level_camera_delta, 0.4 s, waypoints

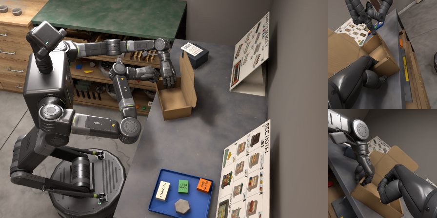R -66 1116 1186, 45 88 15, 84 -47 27, 0, tips 27 46 85, 17 49 125, 6 43 79, -10 40 69, -23 39 63. L -11 1226 1260, 4 99 -12, -22 12 97, 3, tips 17 -42 122, 21 -60 125, 4 -60 125, -12 -62 121, -27 -65 109. Base. Camera 1250, -1 75 66, 100 2 0

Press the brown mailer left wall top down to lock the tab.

R507512530500496500500t495498497i500499500m500500496r500500498l501500497 L500502500500500500497t501478489i499514495m501510495r500503499l499500500 B500500500
